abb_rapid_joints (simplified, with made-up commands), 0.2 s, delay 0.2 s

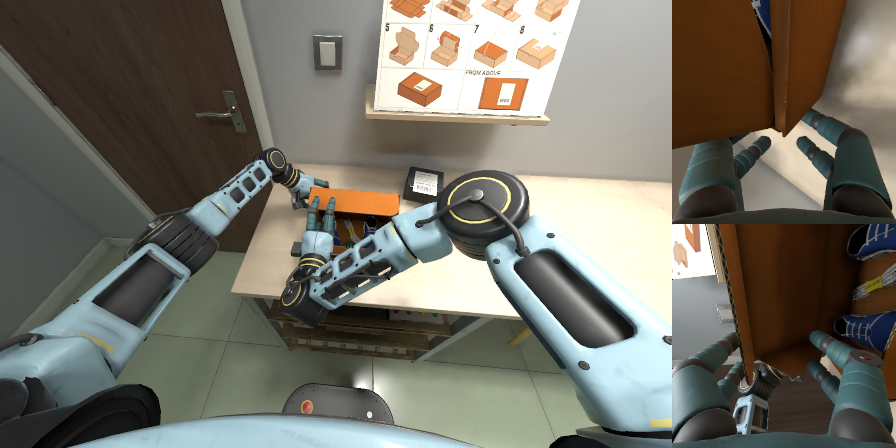R joints 93 -11 -126 100 14 -106 -50, 498 69 163, 100 -3 -8, -8 1 -100, 69, tips 18 -50 129, 19 35 131, -19 35 131, -19 -49 129. L joints 63 16 -53 40 84 -65 -79, 669 103 52, 23 -57 -79, 2 81 -58, 30, tips 19 23 131, 19 -23 131, -19 -23 131, -19 22 131. Torso joints 679. Base. Camera 132 8 575, 64 6 -76, 9 -100 0
T_ROB_R: MoveAbsJ [92.6,-10.8,-125.9,99.7,13.6,-105.5,-50.2], v10, fine, tool0;
T_ROB_R: g_MoveTo 68.6;
T_ROB_R: Set_thumb [18.5,-49.9,128.8];
T_ROB_R: Set_index [18.6,34.9,131.4];
T_ROB_R: Set_middle [-18.6,35.0,130.9];
T_ROB_R: Set_ring [-18.6,-49.1,128.8];
T_ROB_L: MoveAbsJ [63.3,16.2,-53.4,40.0,84.5,-64.7,-78.6], v10, fine, tool0;
T_ROB_L: g_MoveTo 29.6;
T_ROB_L: Set_thumb [18.8,22.8,130.9];
T_ROB_L: Set_index [18.6,-23.0,130.9];
T_ROB_L: Set_middle [-18.6,-22.5,130.6];
T_ROB_L: Set_ring [-18.6,22.5,130.6];
Set_torso [679.4];
Set_base [0.0,0.0,0.0];

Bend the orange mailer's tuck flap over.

T_ROB_R: MoveAbsJ [98.0,-1.3,-107.6,111.1,32.6,-100.9,-62.1], v400, fine, tool0;
T_ROB_R: g_MoveTo 14.1;
T_ROB_R: Set_thumb [18.6,-21.1,128.6];
T_ROB_R: Set_index [18.6,9.6,125.4];
T_ROB_R: Set_middle [-18.6,8.4,125.3];
T_ROB_R: Set_ring [-18.6,-13.9,126.6];
T_ROB_L: MoveAbsJ [63.2,16.4,-53.4,40.3,84.4,-64.6,-78.6], v10, fine, tool0;
T_ROB_L: g_MoveTo 30.6;
T_ROB_L: Set_index [18.6,-23.4,130.9];
T_ROB_L: Set_middle [-18.6,-21.9,130.5];
T_ROB_L: Set_ring [-18.6,22.7,130.5];
Set_base [0.2,0.1,0.0];
